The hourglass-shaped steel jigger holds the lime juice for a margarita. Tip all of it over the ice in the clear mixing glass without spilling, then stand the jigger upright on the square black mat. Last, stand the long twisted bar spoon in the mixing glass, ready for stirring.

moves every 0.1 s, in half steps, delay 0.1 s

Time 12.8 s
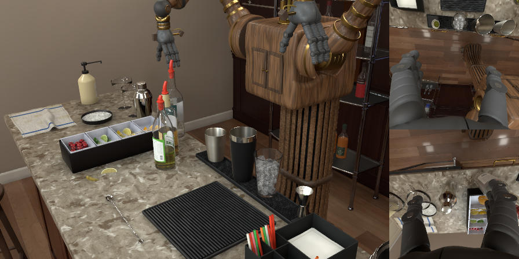C524 R463613705501600499552499414126t500425645i523574647m500574647r477574647e519521761 L573569540500600500448500586126t500576645i523426647m500426647r477426647e648518581

hold
Li500498499r500498499
Li500490495r500490495
Li500486493r500486493
Li500480489r500480489
Li500485491r500485491
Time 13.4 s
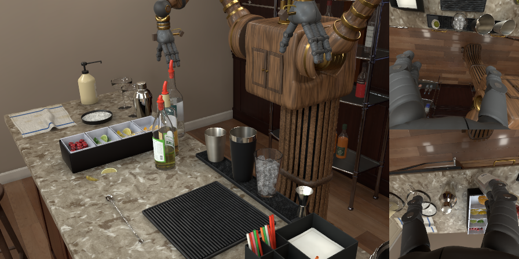C524 R463613705501600499552499414126t500425645i523574647m500574647r477574647e519521761 L573569540500600500448500586126t500576645i523416642m500426647r477416642e648518581

Li500487491r500487491
Li500491492r500491492
hold
Lt500499500i500496497m500501500r500496497
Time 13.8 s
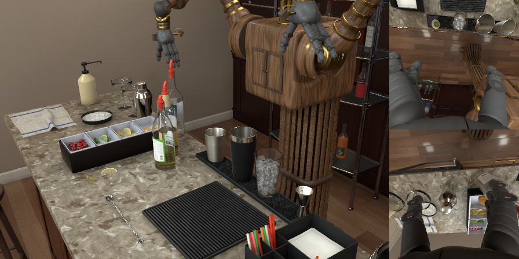C524 R463613705501600499552499414126t500425645i523574647m500574647r477574647e519521761 L573569540500600500448500586126t500576645i523400631m500426647r477400631e648518581

L502506497501494496500t500491500m500509500
L503516492501484491500t500488500m500512500
L504534484500470483500t500489500m500511500
L507554476501454471500t500491499m500511499
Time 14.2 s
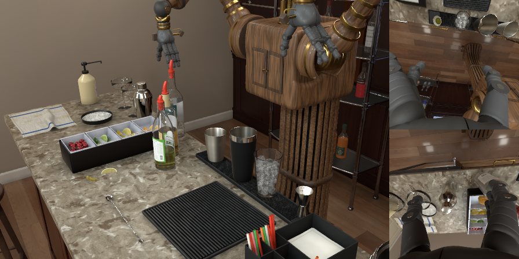C524 R463613705501600499552499414126t500425645i523574647m500574647r477574647e519521761 L574571538505600501441502581113t500567646i523397629m500436647r477397629e646518580

L510564473500442466500t500492500m500511500
L511568474498436464500t500493500m500511500
L515568479498436464500t500494500m500512500
L516564484497436466500t500493500m500512500
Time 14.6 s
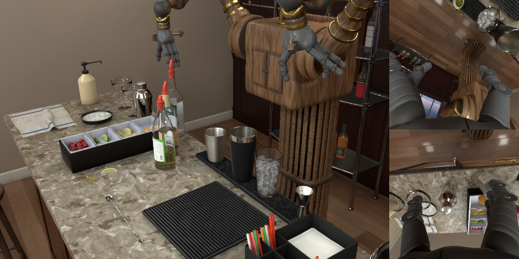C524 R463613705501600499552499414126t500425645i523574647m500574647r477574647e519521761 L576586533529595509415522547092t500558646i523397629m500449647r477397629e635520572

L517560490496434468500t500493499m500512500
L517558493496434468500t500492499m500512500
R502498501 L515558493496434468500t500491500m500512500
L512556497497434466500t500491500m500505500
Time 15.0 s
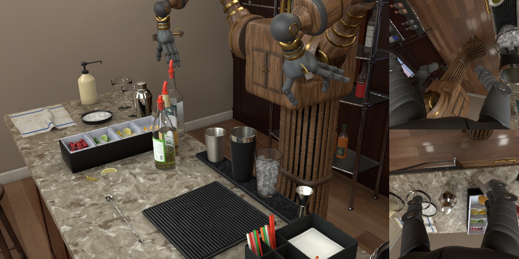C524 R463613705501600499552499414126t500425645i523574647m500574647r477574647e519521761 L580599531544586526411545501070t500551645i523397629m500463647r477397629e626527562

L513552499497434466500t500490500m500505500
L512550501498434469500t500491500m500503500
L510548503498434469500t500489500
L509546501499434467500t500499500m500503500
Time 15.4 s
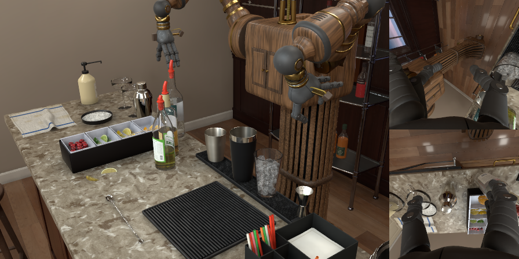C524 R463613705501600499552499414126t500425645i523574647m500574647r477574647e519521761 L583611531545575548436565459054t500541645i523397629m500469647r477397629e621536553

L507544497500434466500t500492499i500502502m500515497r500502502
L505542496500434466500t500496500i500501500m500501500r500501500
L502540494500434466500t500495500
L499538492500436466500t500497500i500499499m500493501r500499499
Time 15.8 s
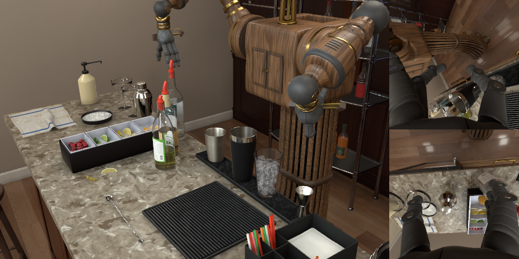C524 R463613705501600499552499414126t500425645i523574647m500574647r477574647e519521761 L584620531533564569482576438041t500535645i523399631m500476646r477399631e622547545

L497538488501436464500i500496496r500496496
L496536482501436464500t500498500i500496496r500496496
L495536479500438463500i500496496r500496496
L493538475500438463500t500499500
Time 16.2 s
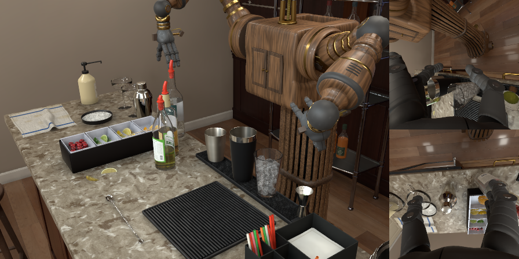C524 R463613705501600499552499414126t500425645i523574647m500574647r477574647e519521761 L582629528512557581535574443044t500532645i523400632m500470647r477400632e625557540

L494538471498438462500
L494538467498440462500
L494540461496442460500
L493540458496442460500
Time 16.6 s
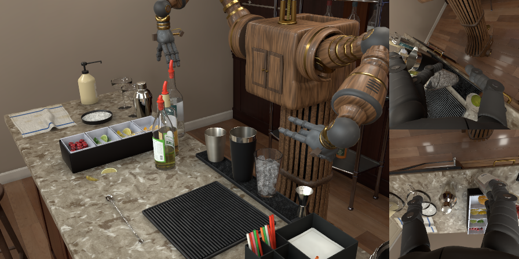C524 R463613705501600499552499414126t500425645i523574647m500574647r477574647e519521761 L580637521491557581576557469044t500532645i523400632m500470647r477400632e628565538

L493542455495442459500
L495544452493444458500
L495542449492444460500
L497542446491446461500
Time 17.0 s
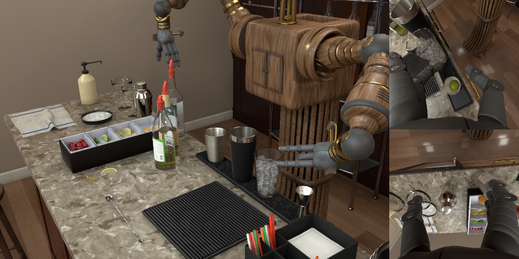C524 R463613705501600499552499414126t500425645i523574647m500574647r477574647e519521761 L579647510476566571596528506044t500532645i523400632m500470647r477400632e628569536

L500540446488450465500
L498536447487454466500
L499528457488462472500
L501520471490474483500
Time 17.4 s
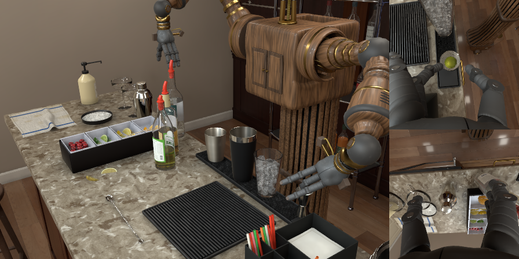C524 R463613705501600499552499414126t500425645i523574647m500574647r477574647e519521761 L578656498472578556591504541044t500532645i523400632m500470647r477400632e626572535

L502510484494486491500
hold
hold
hold
hold
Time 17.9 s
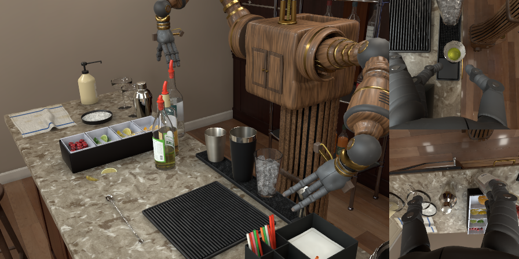C524 R463613705501600499552499414126t500425645i523574647m500574647r477574647e519521761 L578658495472582550587500549044t500532645i523400632m500470647r477400632e625572535

L497508505t500499500i500497497m500501500r500497497
L493516510t500496499i500499499m500507499r500499499
L490528517t500499500i500497497m500501500r500497497
L486540522i500496496r500496496
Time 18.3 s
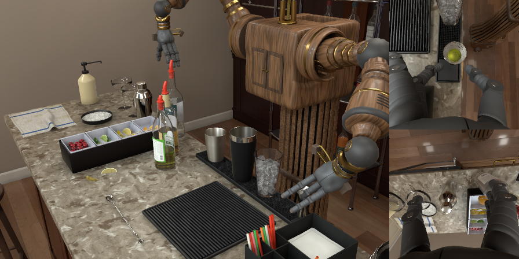C524 R463613705501600499552499414126t500425645i523574647m500574647r477574647e519521761 L577661496472582550587500549040t500530645i523401632m500473646r477401632e625572535

L486542522i500496496r500496496
L488540521
L490534517
L492526514
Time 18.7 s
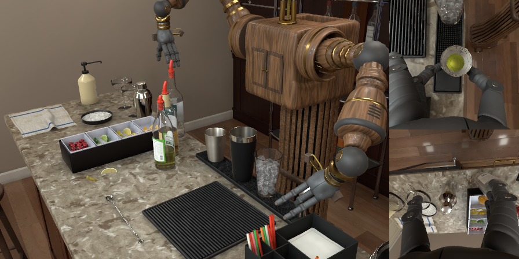C524 R463613705501600499552499414126t500425645i523574647m500574647r477574647e519521761 L574670501472582551587500549041t500531645i523401633m500472646r477401633e622574535

L496516509
L498508506
hold
hold
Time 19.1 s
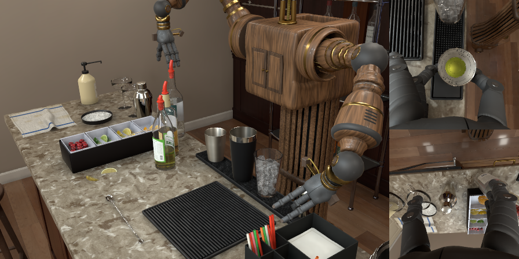C524 R463613705501600499552499414126t500425645i523574647m500574647r477574647e519521761 L573674503472582551587500549041t500531645i523401633m500471646r477401633e621575534

Lt500496500m500504500
Lt500495500m500505500
hold
Lt500495500m500505500
Lt500495500m500505500
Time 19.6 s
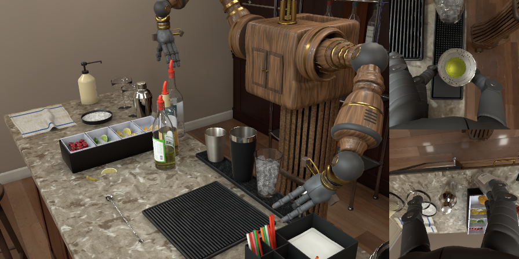C524 R463613705501600499552499414126t500425645i523574647m500574647r477574647e519521761 L573674503472582550587500549033t500526645i523401633m500476646r477401633e621575534

Lt500495500m500505500
Lt500495500m500505500
Lt500495500m500505500
Lt500498500m500505500
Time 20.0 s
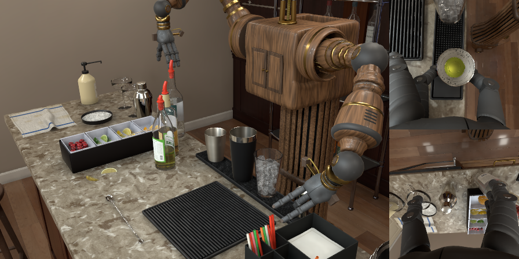C524 R463613705501600499552499414126t500425645i523574647m500574647r477574647e519521761 L573674503472582550587500549023t500522645i523401633m500481647r477401633e621575535

Lt500496499i500496497m500507498r500496497
Lt500488495i500499499m500518492r500499499
Lt500481491i500503502m500528485r500503502
Lt500479491i500507505m500529485r500507505
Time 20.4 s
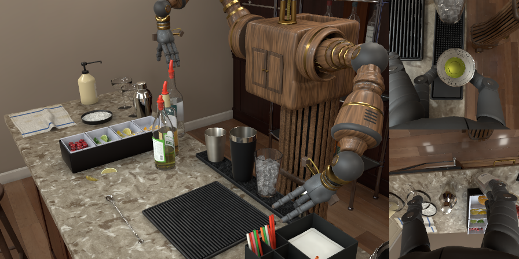C524 R463613705501600499552499414126t500425645i523574647m500574647r477574647e519521761 L573674503472582550587500549019t500520645i523400632m500483646r477400632e621575535

Li500506505m500529485r500506505
Li500507505r500507505
Li500507504r500507504
Li500507504r500507504
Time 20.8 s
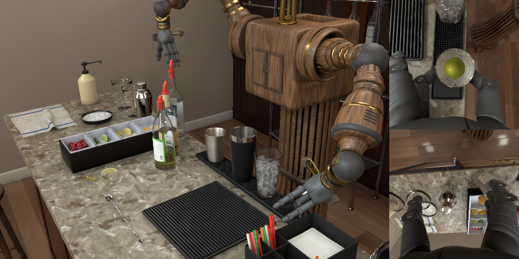C524 R463613705501600499552499414126t500425645i523574647m500574647r477574647e519521761 L573674503472582550587500549018t500519644i523408638m500484646r477408638e621575534

Li500507504r500507504
L500492500i500507504r500507504
L499480502i500507504r500507504
L497460505500504500500
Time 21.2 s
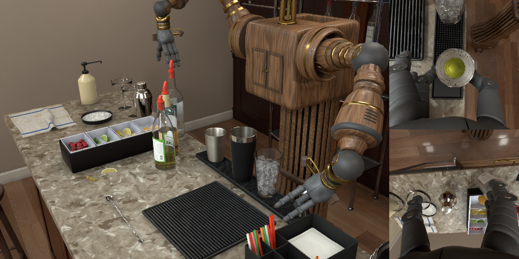C524 R463613705501600499552499414126t500425645i523574647m500574647r477574647e519521761 L573673503472582550587500549018t500519644i523417642m500484646r477417642e621574535

L494440505500508500500i500504502r500504502
L489428509500512500500
L482422514500516500500
L476422517500518500500
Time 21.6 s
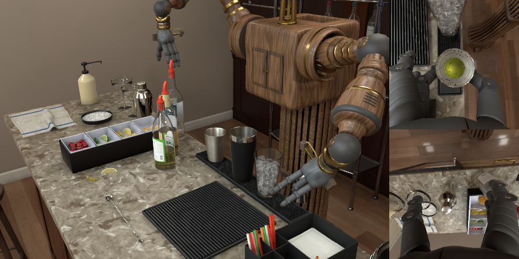C524 R463613705501600499552499414126t500425645i523574647m500574647r477574647e519521761 L571659504475582552591500542018t500519644i523421645m500484646r477421645e625569536

L470424521502520501500
L464430526500520503500
L458436531499520504500
L453444538500520507500
